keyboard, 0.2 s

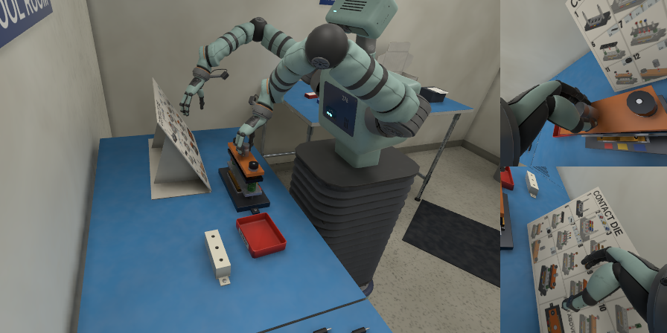R -176 430 1052, -1 100 0, -58 0 -81, 70, tips 12 -2 104, 20 80 105, 6 81 105. L 19 465 836, 0 100 0, 64 0 77, 22, tips 13 -22 105, 20 -56 105, 5 -57 105. Base. Camera 619, 4 53 85, 100 -7 0

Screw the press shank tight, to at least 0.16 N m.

L> s1 q5 x8 thumb 1 -8 -2 index -1 2 -1 middle 0 2 -1
